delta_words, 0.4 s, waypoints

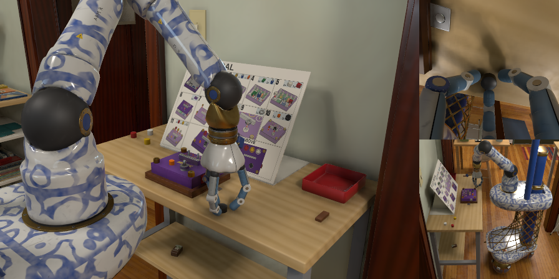R 28 416 744, 0 100 0, 56 0 -83, 30, tips 0 -23 146, 20 12 147, -20 11 147. Base. Camera 432, 0 34 94, 100 0 0

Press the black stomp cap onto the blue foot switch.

R right 0 close 24t500507500i492496500m507497500 B500500500
